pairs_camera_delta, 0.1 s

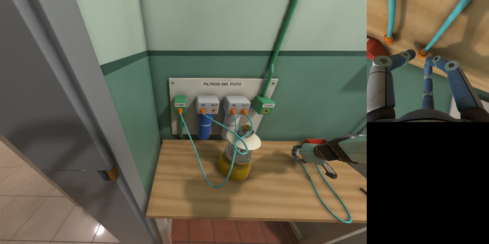R 577 174 622, 18 36 92, -96 -13 24, 18, tips 0 -35 147, 4 1 144, -9 6 147. Base. Camera 523, 0 -82 -57

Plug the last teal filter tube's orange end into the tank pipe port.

position x=-1 y=+7 z=+6 rotation rx=+0.1 ry=+0.0 rz=+0.1 grip=-1 thumb thumb_x=+0 thumb_y=+0 thumb_z=+0 index index_x=+0 index_y=+1 index_z=+0 middle middle_x=+1 middle_y=-1 middle_z=+0 | base forward=+0 left=+0 turn_left=+0.0
